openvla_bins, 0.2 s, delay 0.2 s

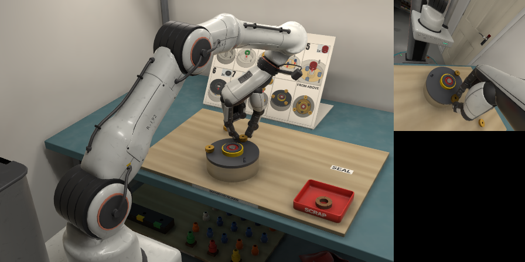R 129 7 1386, 4 87 48, -98 13 -15, 6, tips 19 47 176, 22 85 177, 9 64 89, -14 61 80, -31 59 72. Base. Camera 776, -6 -87 -49

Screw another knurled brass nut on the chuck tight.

129 128 127 127 129 127 14 127 124 129 128 132 129 128 128 128 128 128 128 128 128 128 128 128 128
